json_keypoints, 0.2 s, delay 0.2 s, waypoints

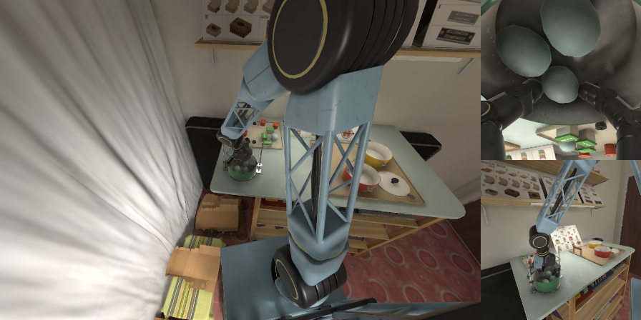R 576 53 49, 22 -32 -92, 82 57 0, 41, tips 0 -33 176, 30 118 162, 0 31 178, -30 119 160. Base. Camera 18 189 697, 66 -12 -74, -18 -98 0
{"arm": {"points": [549.6, 91.4, 159.5, 550.8, 35.3, 49.2, 600.8, 70.0, 48.9], "thumb": [0.0, -33.4, 175.6], "index": [30.3, 117.8, 161.6], "middle": [0.0, 30.7, 178.0], "ring": [-30.3, 119.4, 160.4]}, "base": [0.0, 0.0, 0.000]}

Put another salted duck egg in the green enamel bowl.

{"arm": {"points": [549.9, 90.8, 171.5, 550.5, 33.9, 61.2, 602.8, 69.5, 61.2], "thumb": [0.0, -35.4, 175.6], "index": [30.3, 117.7, 161.4], "middle": [0.0, 31.0, 177.9], "ring": [-30.3, 119.7, 160.2]}, "base": [-0.1, 0.0, 0.000]}
